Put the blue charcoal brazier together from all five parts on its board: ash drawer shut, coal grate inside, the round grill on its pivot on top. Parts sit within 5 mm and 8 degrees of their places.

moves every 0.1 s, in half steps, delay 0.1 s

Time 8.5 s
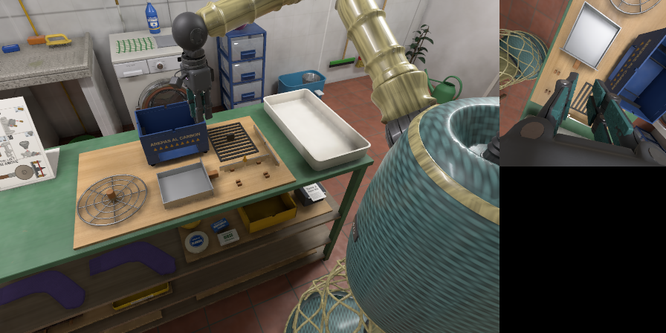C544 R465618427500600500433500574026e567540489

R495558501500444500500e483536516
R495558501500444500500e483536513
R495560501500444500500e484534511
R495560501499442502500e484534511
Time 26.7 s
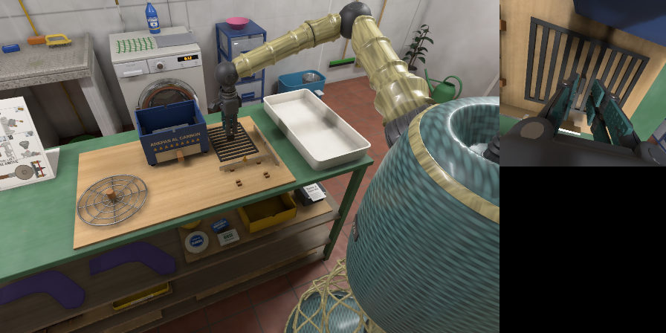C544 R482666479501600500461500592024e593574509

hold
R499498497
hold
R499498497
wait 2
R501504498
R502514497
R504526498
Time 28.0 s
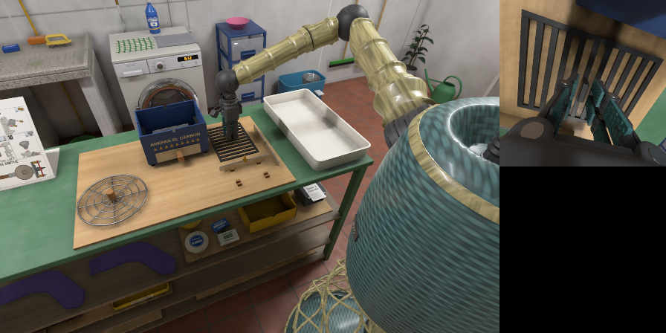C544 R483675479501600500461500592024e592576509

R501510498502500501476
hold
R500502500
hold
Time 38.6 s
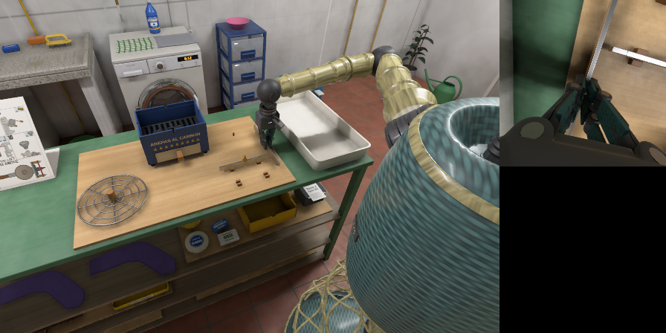C544 R520677468500600500407500464006e632611510

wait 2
R498494499
R498484499
R499458497
R498434496
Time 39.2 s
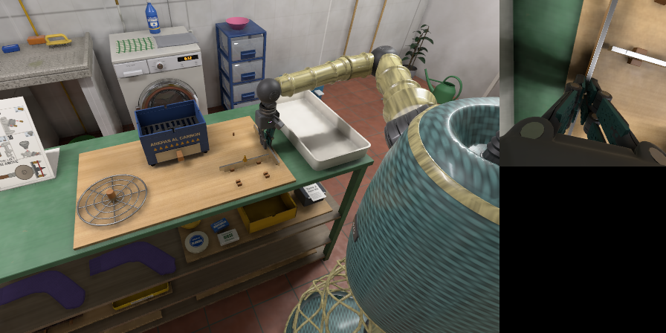C544 R519675468500600500407500464006e632611510

R486414496500506500500
R467404496501516498500
R441410492501526498500
R420420489500536500500
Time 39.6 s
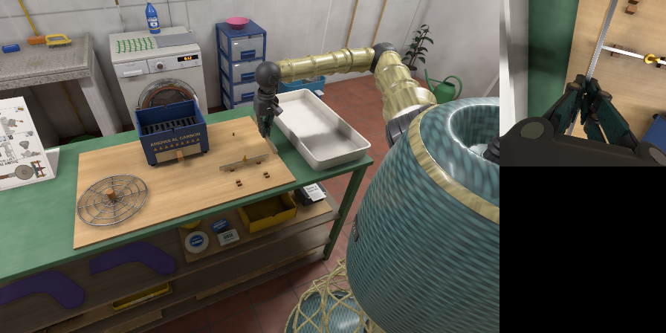C544 R514656468501600500404501472006e624600512

R405430487500544500500
R397438489502550501500e397398492
R391446490502552501500
R389454494501552503500
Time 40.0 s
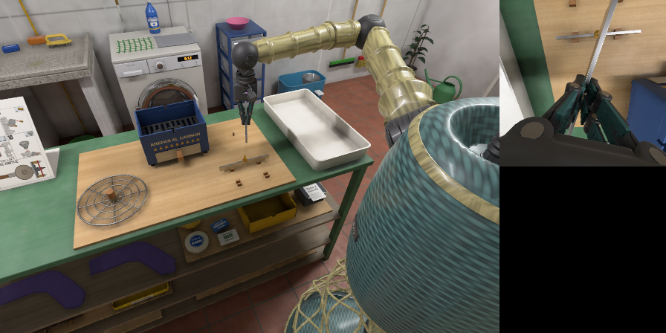C544 R493642465501600500400501507006e601577510

R384458498501554503500
R383466499501556503500
R380474502501556503500e395446462
R380482505502556501500e394460459
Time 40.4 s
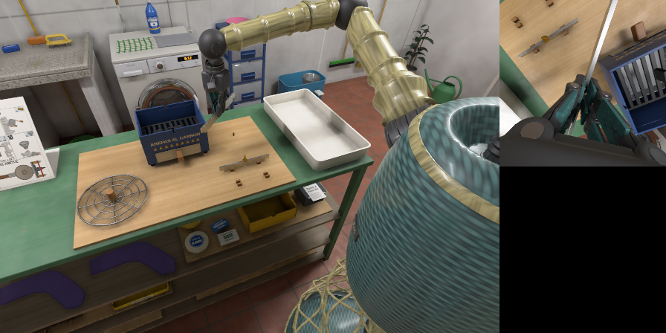C544 R468634464501600500412501547006e578561502

R380490509502556501500e394468455
R381498512501556503500e396474451
R388502511501554503500e402484452
R397508512502548504500e410496455
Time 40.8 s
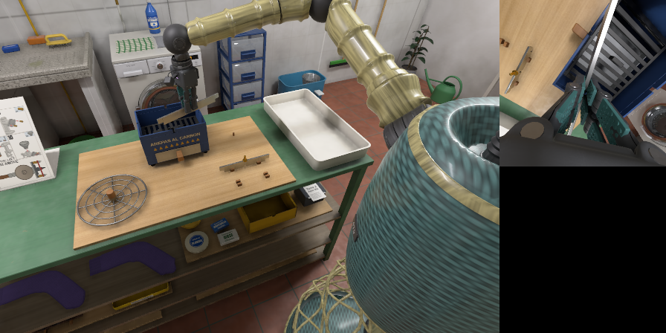C544 R441633466501600499439501579006e554555491

R421512511503536502500
R448512508502524501500
R475508506501514503500
R495506504
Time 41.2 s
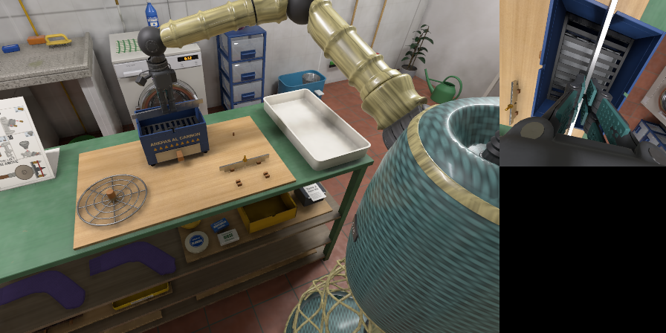C544 R426636467501600500460500592006e543555485

R503502502
hold
hold
hold
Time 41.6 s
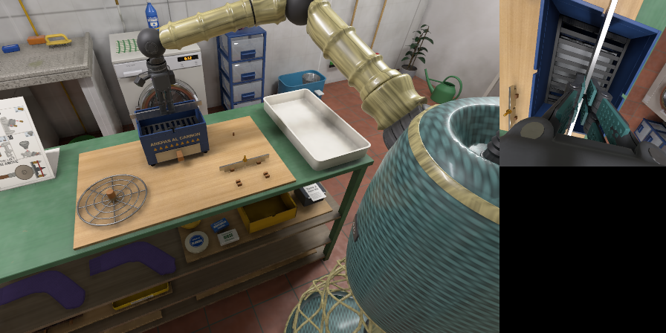C544 R426637468500600500461500592006e543556485

hold
hold
R500498500
hold
hold
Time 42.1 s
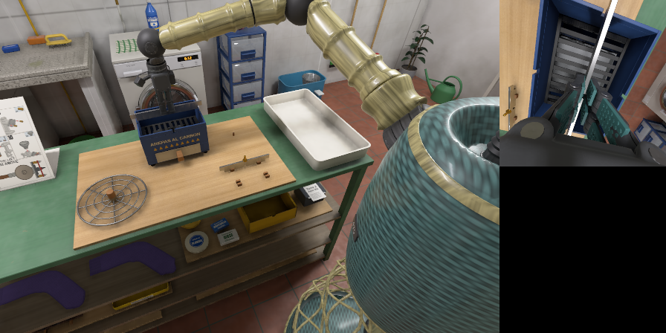C544 R426637468500600500461500592006e543556485

hold
R501498498
R502500497
R502504497
R503508499
R501514498
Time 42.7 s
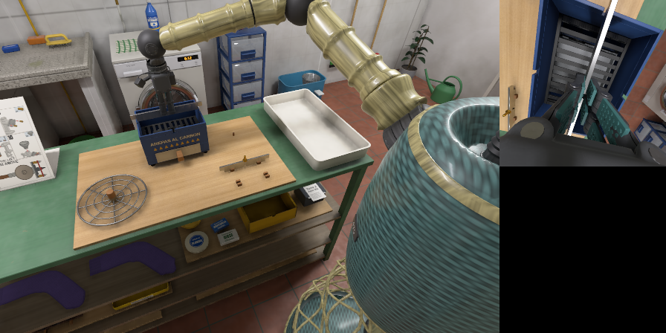C544 R426638468500600500461500592006e543556485

R501518498
R501520498
R501518498
R501516498e498512503
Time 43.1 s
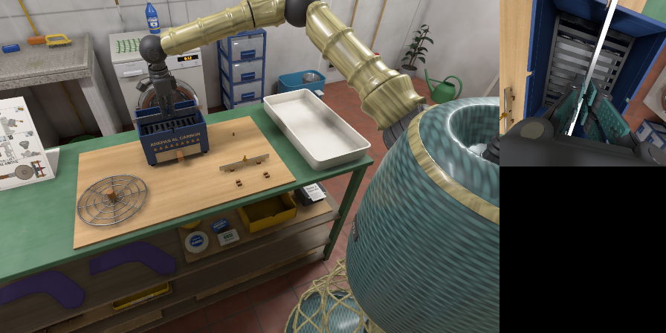C544 R426643468500600500461500592006e542557485

R499516497e500514507
R501514498
R503506499
R501502498
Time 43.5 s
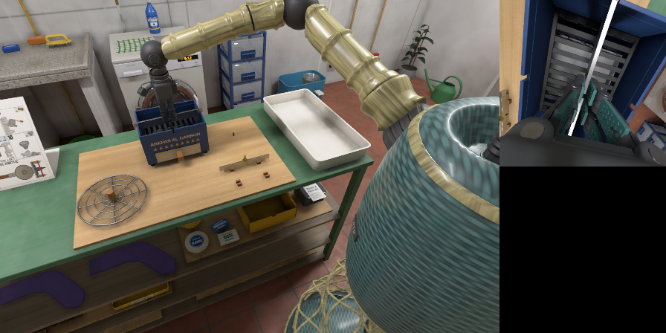C544 R426646468499600500461500592006e542560487

hold
hold
R501502498501500498516
hold
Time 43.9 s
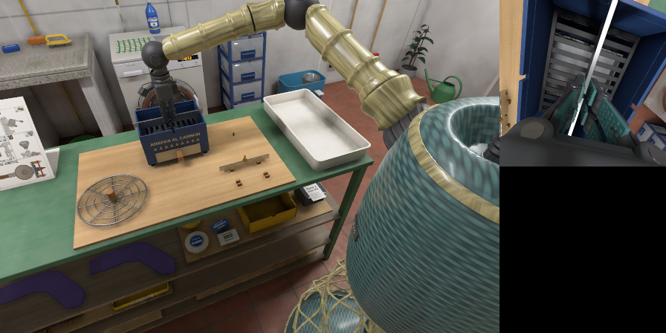C544 R426646468499600500461500592006e542560487

hold
hold
R500494500
R500486500
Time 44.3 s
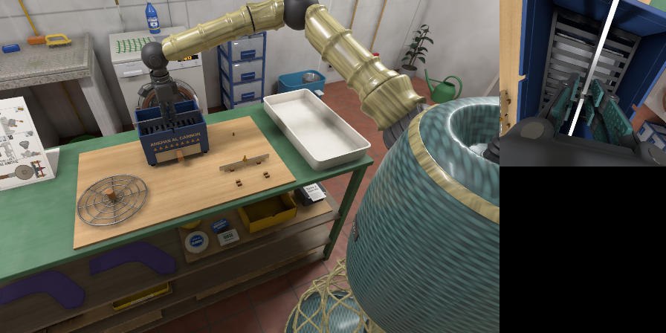C544 R426646468500600500461500592022e542559486

R501472498
R503454495
R516444489
R535446477e534478509
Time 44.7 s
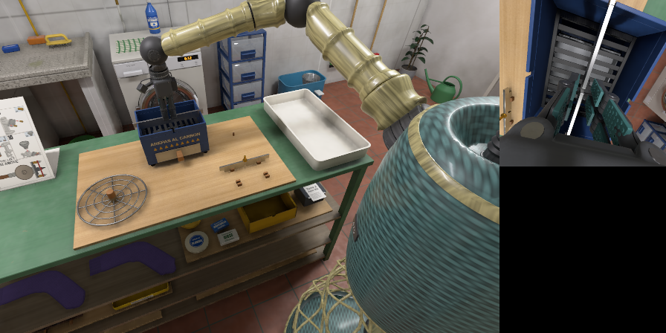C544 R426639467500600500461500592022e544555486

R558460465500500500506e550482518
R579480454e562484526
R592498448e567490529
R599512445499500497500e567498529
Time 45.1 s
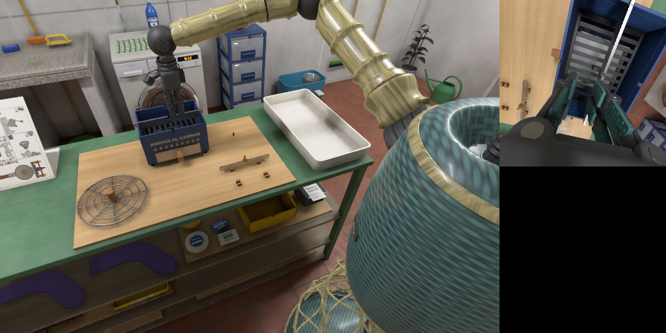C544 R441632460499600501461499592028e558552491

R600522444e564506529
R599532448e560514529
R597542451
R595550455
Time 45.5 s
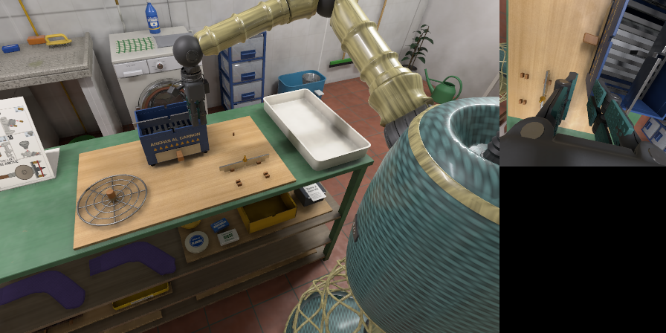C544 R462638449500600501461499592028e571554497

R591558457e545528525
R588566460e541536525
R579568466e532534520
R563564473
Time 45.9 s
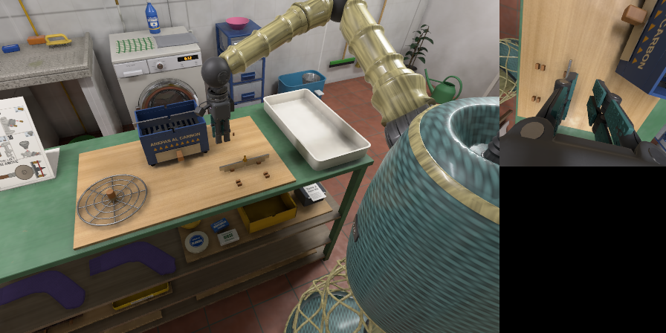C544 R482651440500600501461499592028e580560502

R543552479498500499500
R523538488
R512522496
hold
